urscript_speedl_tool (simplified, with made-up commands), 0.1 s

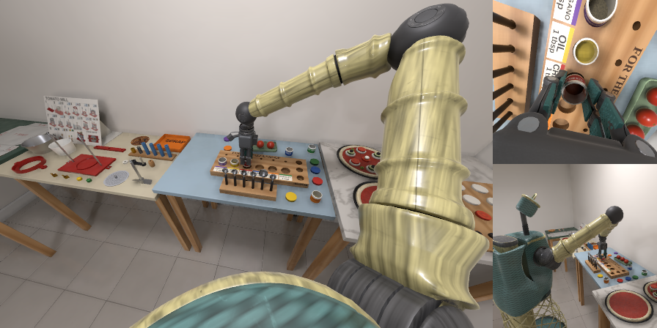R 1 509 620, 0 100 0, 18 0 98, 39. Base. Head -24 41. Camera 590, 0 66 75, 100 0 0

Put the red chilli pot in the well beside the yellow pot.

speedl(in_tool([0.000, -0.001, 0.016, 0.00, 0.00, 0.00]), a=5)
rq_move(175)
set_base([0.000, 0.000, 0.00])
set_head([0.00, 0.00])
